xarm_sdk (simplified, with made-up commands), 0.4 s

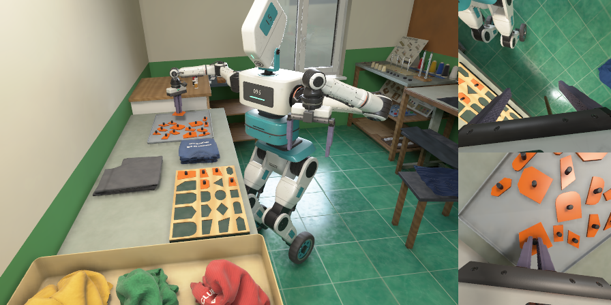R 174 -717 848, 1 0 -100, 100 5 1, 13. L 320 430 1015, 0 0 -100, -35 94 0, 128. Base. Camera 1172 1007 1529, -56 -69 -46, -76 65 -4
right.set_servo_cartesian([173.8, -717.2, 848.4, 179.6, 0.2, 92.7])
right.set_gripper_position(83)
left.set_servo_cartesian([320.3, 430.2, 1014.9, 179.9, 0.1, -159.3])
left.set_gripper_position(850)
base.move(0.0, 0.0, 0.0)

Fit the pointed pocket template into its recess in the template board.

right.set_servo_cartesian([173.5, -717.2, 909.4, 179.8, 0.0, 92.7])
right.set_gripper_position(44)
left.set_servo_cartesian([320.4, 430.3, 1014.4, 179.9, 0.0, -159.3])
base.move(-0.3, -0.1, 0.0)
